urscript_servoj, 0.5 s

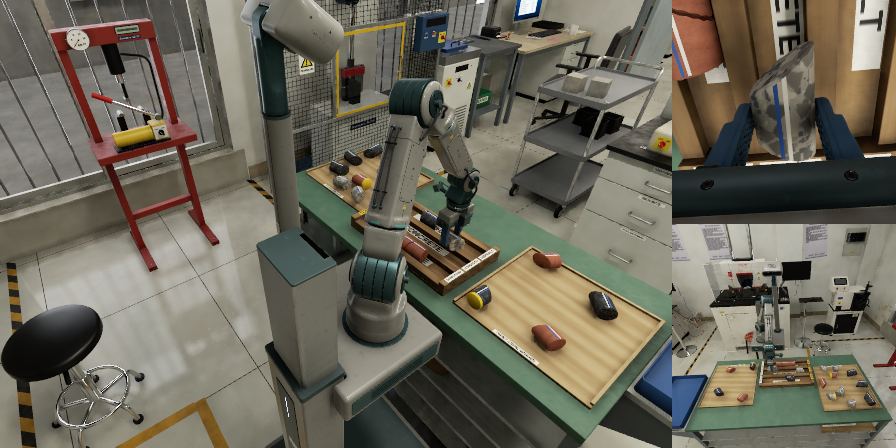R joints -36 27 -25 122 19 35 87, 464 108 94, 0 0 -100, 100 1 0, 49. Torso joints 558. Base. Camera -386 -467 886, 46 65 -60, 81 -59 -1
servoj([-0.6199, 0.4626, -0.4290, 2.1259, 0.3344, 0.6141, 1.5195])
rq_move(141)
set_torso([0.558])
set_base([0.000, 0.000, 0.0000])

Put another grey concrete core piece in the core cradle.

servoj([-0.5685, 0.5483, -0.3690, 2.1387, 0.3996, 0.5160, 1.4615])
rq_move(167)
